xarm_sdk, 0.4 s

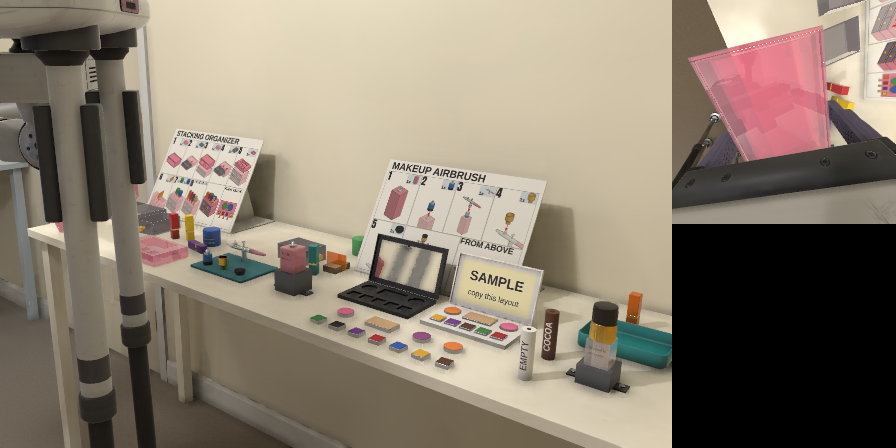R 670 25 995, 18 -19 -96, 66 -71 26, 108. Base. Camera -1147 -452 1364, 96 -8 -27, -8 -100 1
arm.set_servo_cartesian([669.7, 25.2, 994.5, 164.6, -0.3, 43.1])
arm.set_gripper_position(833)
base.move(0.0, 0.0, 0.0)

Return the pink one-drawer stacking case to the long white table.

arm.set_servo_cartesian([715.2, 36.7, 915.4, 164.4, 0.9, 44.9])
arm.set_gripper_position(755)
base.move(-0.1, -0.3, 0.0)
